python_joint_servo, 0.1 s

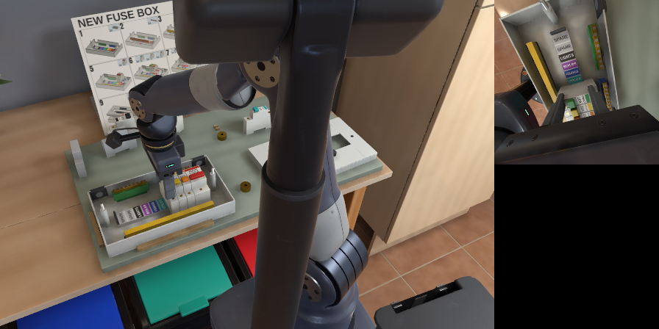R joints -30 23 99 0 58 -66, 393 191 87, 0 0 -100, 100 9 0, 44. Torso joints 523. Camera -290 292 806, 66 -28 -70, -36 -93 3
arm.servo_j([-0.520, 0.402, 1.727, 0.000, 1.014, -1.145])
arm.gripper.move(0.044)
torso.move(0.523)

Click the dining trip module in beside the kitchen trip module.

arm.servo_j([-0.520, 0.404, 1.727, 0.000, 1.013, -1.144])
arm.gripper.move(0.059)
